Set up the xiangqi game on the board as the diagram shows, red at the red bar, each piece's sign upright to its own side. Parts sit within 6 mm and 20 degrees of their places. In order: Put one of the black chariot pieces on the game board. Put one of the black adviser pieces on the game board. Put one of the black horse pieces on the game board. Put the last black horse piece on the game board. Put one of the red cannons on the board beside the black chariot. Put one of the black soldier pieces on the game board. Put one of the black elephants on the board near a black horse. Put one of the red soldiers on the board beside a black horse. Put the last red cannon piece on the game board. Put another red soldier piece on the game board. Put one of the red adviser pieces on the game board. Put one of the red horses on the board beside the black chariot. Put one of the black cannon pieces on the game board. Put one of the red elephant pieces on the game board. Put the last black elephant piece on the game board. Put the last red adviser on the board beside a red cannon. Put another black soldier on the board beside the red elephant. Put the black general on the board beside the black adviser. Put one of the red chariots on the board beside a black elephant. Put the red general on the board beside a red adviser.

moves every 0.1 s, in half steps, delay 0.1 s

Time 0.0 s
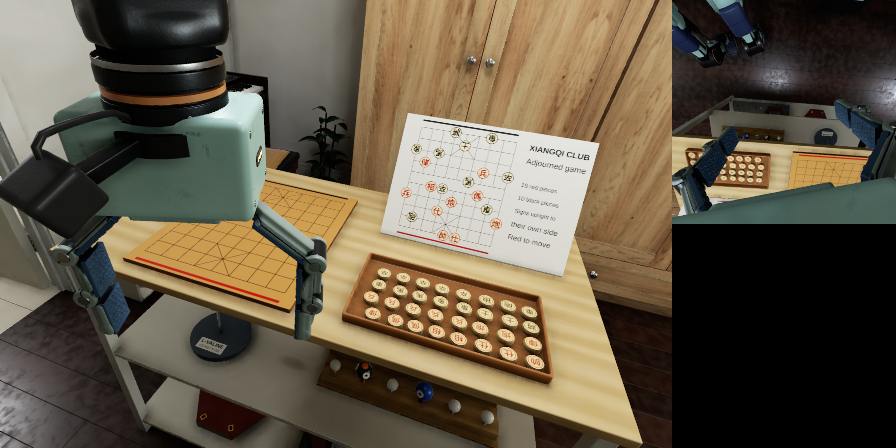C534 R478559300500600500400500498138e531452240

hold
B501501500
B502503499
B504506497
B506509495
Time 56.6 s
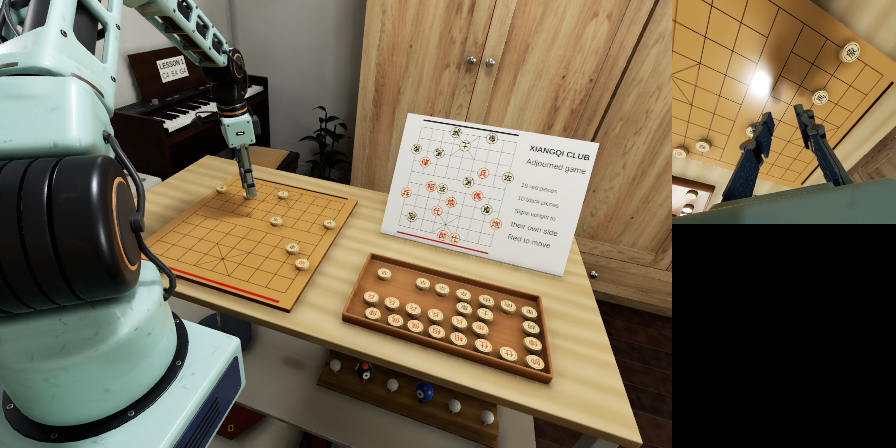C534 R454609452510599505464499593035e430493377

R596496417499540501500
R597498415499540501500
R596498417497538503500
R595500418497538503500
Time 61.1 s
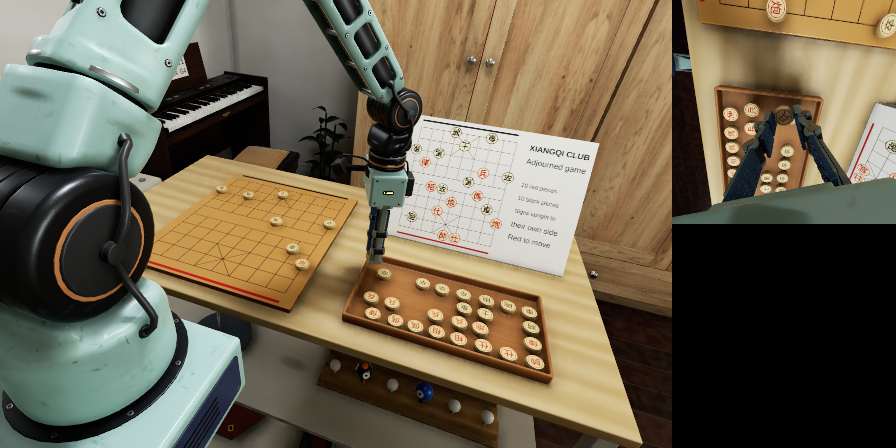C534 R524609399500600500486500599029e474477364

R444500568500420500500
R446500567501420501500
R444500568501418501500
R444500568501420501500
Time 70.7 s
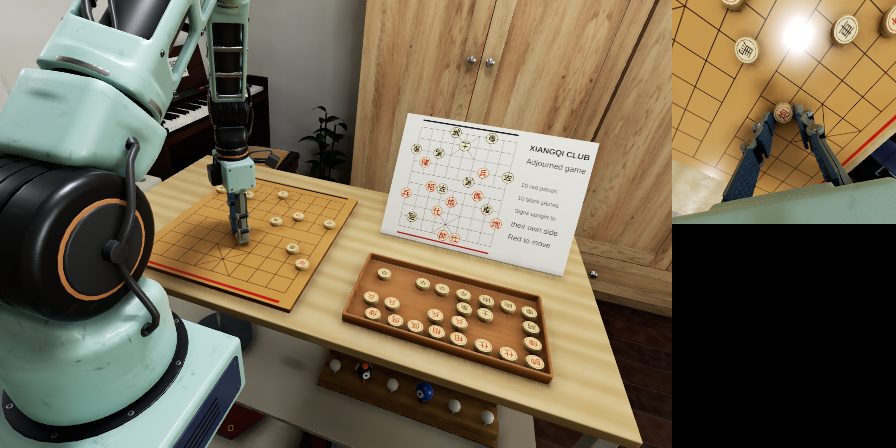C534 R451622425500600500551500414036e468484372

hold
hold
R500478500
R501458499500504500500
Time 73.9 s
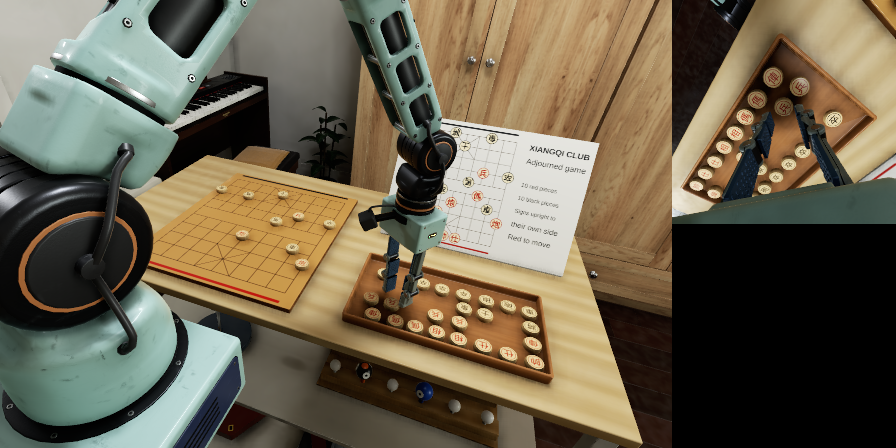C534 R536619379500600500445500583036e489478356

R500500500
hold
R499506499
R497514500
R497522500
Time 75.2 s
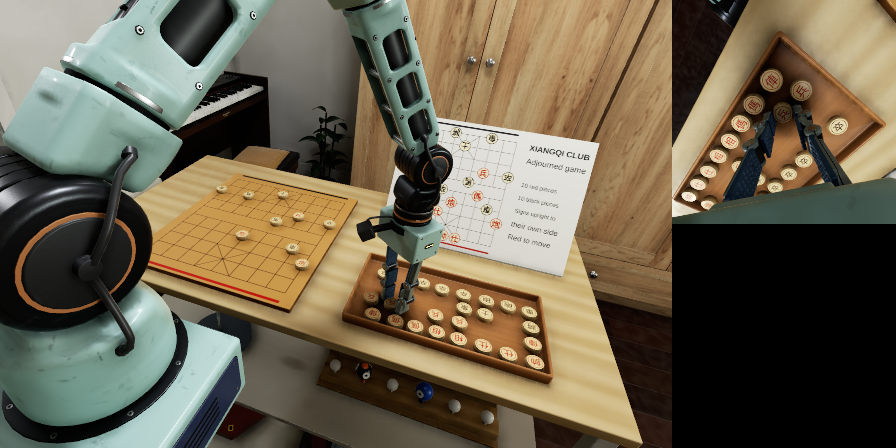C534 R536624379500600500445500583029e492481358

R500480500
R496460502500498500500
R477452511500486500500
R456458522500470500500
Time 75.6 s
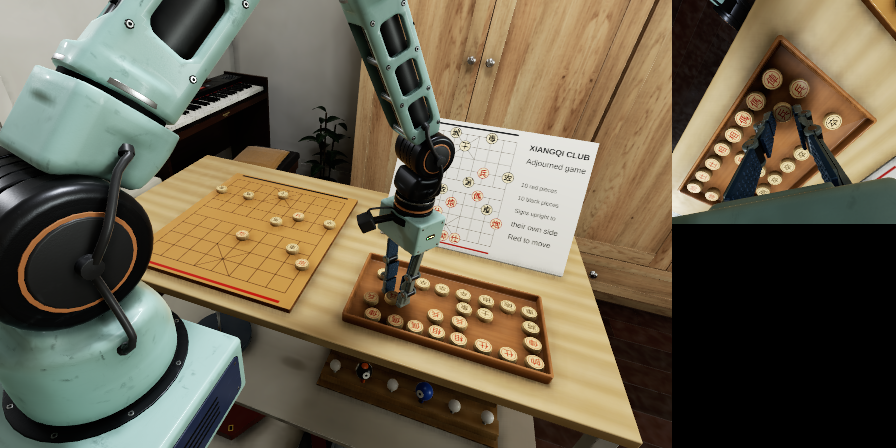C534 R535618379500600500443500582029e490478356

R431468535500452500500
R409478545499438501500
R397486552497430500500
R391492556500424500500
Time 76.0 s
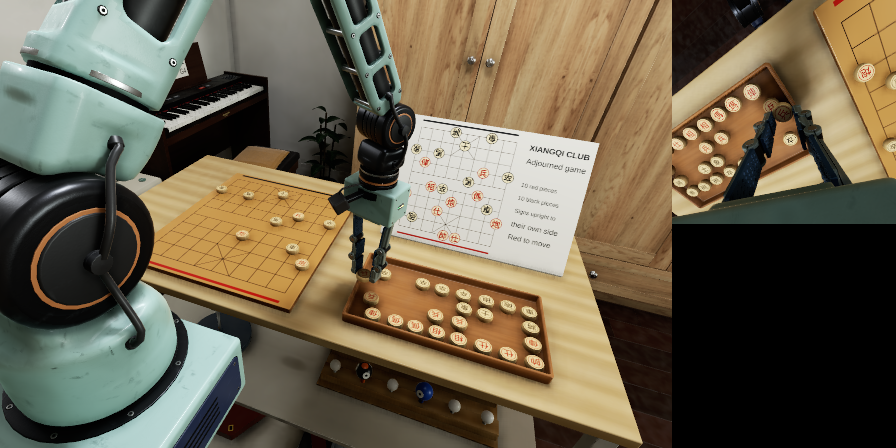C534 R518612387500600500415500553029e480471354

R391496553501424501500
R392496551500424503500
R394496553499424501500
R392498554500424500500
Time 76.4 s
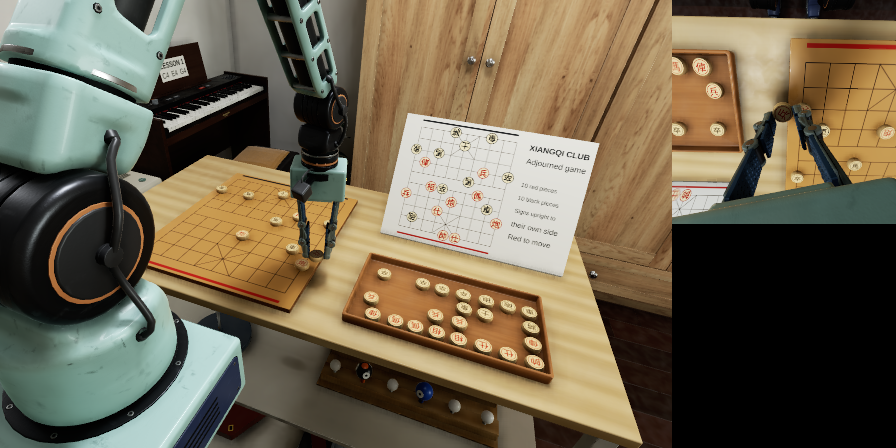C534 R494611399500600500400500497029e471469355

R391500553501424501500
R391500553500424503500
R391500556499422501500e465512525
R390502554500422500500
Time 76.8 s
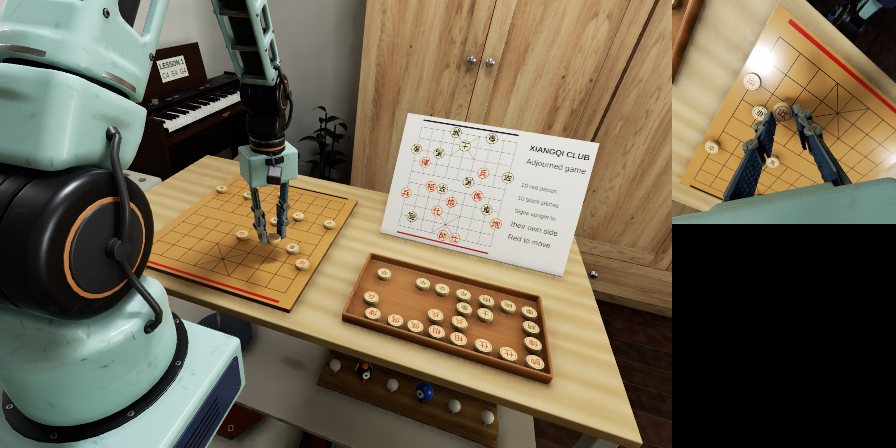C534 R469610410500600500419500441029e463470358

R391504553501424501500
R395504551501426501500
R394504553501424501500
R391508553501422501500
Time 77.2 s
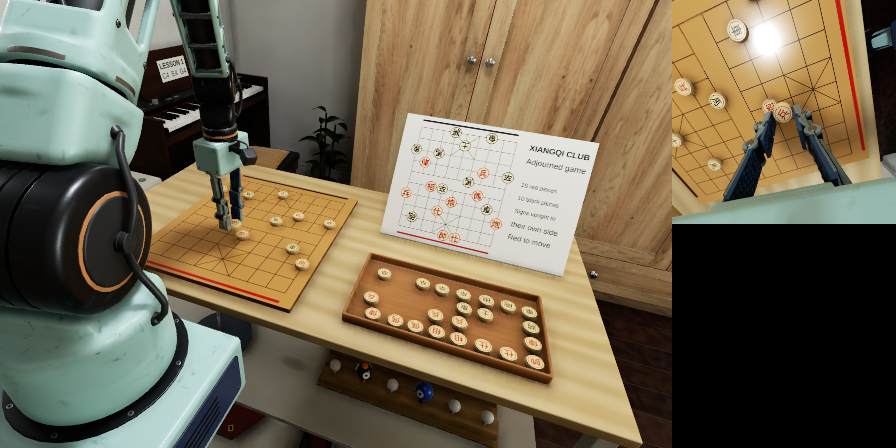C534 R448611420501600500459500409029e456474365

R391512553500422503500
R394514553500426503500
R406518545501434501500
R425524535503444500500
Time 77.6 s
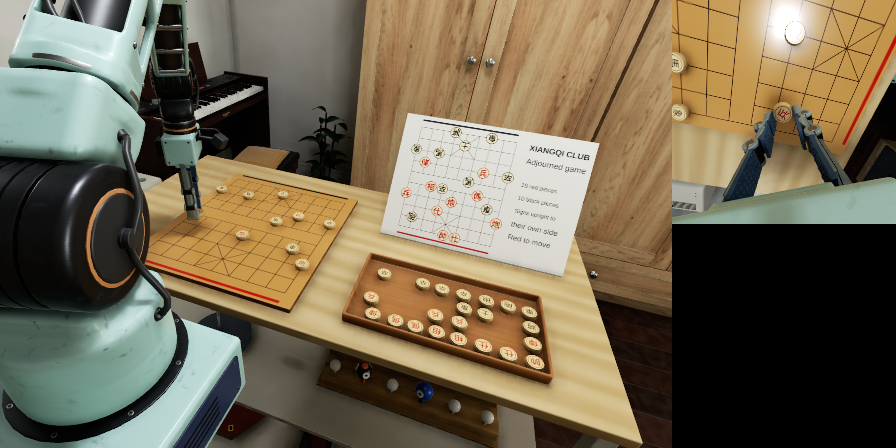C534 R422614433500600499523499403029e450483374

R449530524501458501500
R473534516501474501500
R488530505501488501500
R497522500501496501510
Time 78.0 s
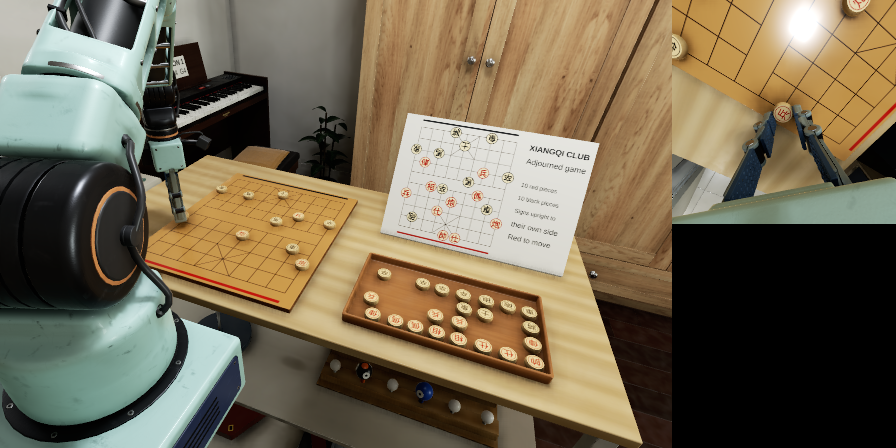C534 R412620438500600500550500413029e446493380

R500512500501500501506
R503504500
hold
hold
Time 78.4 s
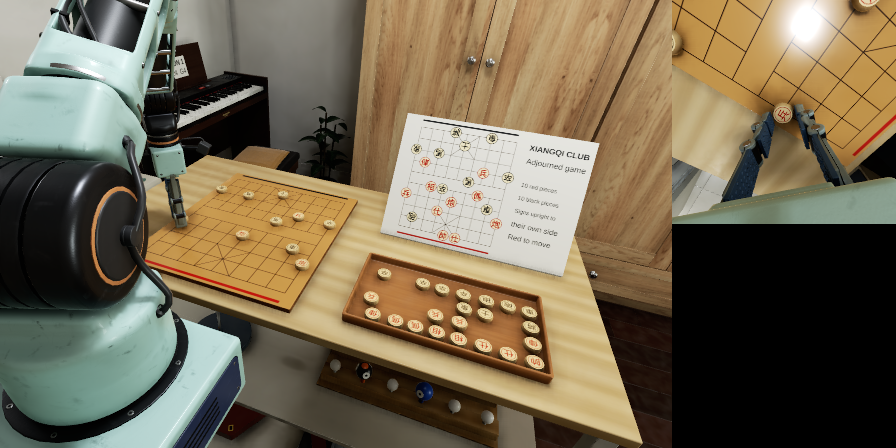C534 R412623438500600500550500414036e445494381

hold
R499478501
R503458500
R522454487499506501500
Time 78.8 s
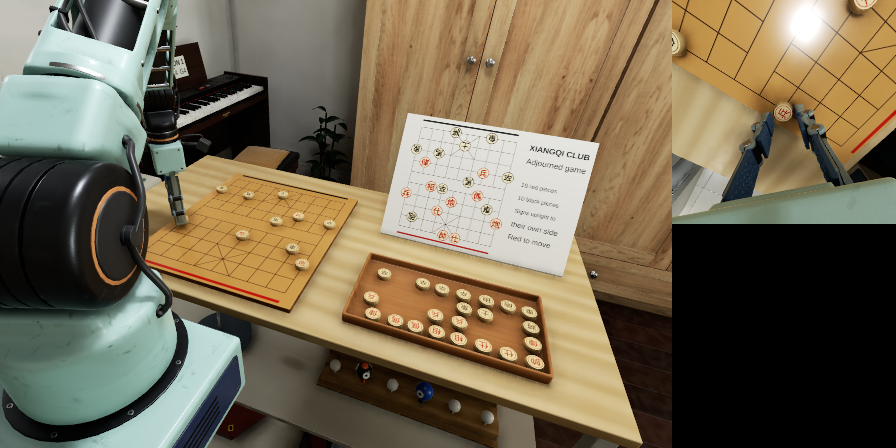C534 R412619438500600500550501413036e446493381

R547460475497514503500
R574470462497520503500
R595478451497524506500
R603488445496528507500e557456457
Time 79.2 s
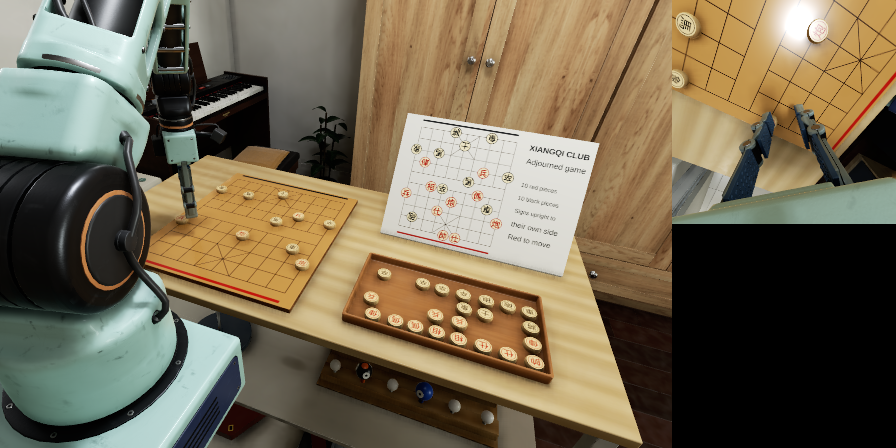C534 R424612431498600500540501408036e453484374

R609490442496532507500e557462454
R609492442497532506500
R614494441497532506500
R612496441496530507500
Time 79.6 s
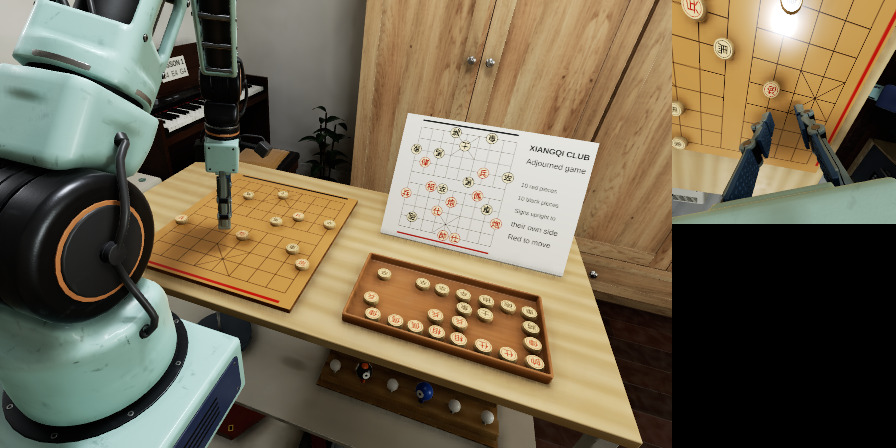C534 R449609419492600500517501401036e466475364

R610498440496532507500
R610498440499532507500
R609498442500532506500
R610500440499532507500
